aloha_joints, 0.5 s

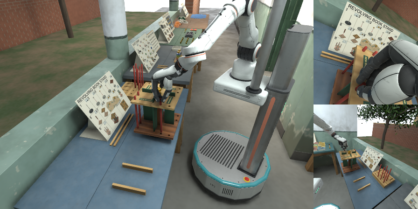R joints -85 32 85 -65 73 81, 258 644 301, 4 2 -100, 99 10 5, 0, tips 22 57 176, 34 79 178, 9 74 177, -14 61 80, -31 59 72. Torso joints 575. Base. Camera -262 1303 816, 54 -64 -55, -77 -63 -1
[-1.478, 0.556, 1.479, -1.139, 1.279, 1.405, 0.00, 0.022, 0.057, 0.176, 0.034, 0.079, 0.178, 0.009, 0.074, 0.177, -0.014, 0.061, 0.080, -0.031, 0.059, 0.072, 0.575, 0.000, 0.000, 0.000]

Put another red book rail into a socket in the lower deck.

[-1.469, 0.540, 1.500, -1.117, 1.248, 1.418, 0.00, 0.024, 0.065, 0.174, 0.032, 0.071, 0.175, 0.009, 0.075, 0.178, -0.015, 0.060, 0.080, -0.030, 0.059, 0.073, 0.575, 0.000, 0.000, 0.000]
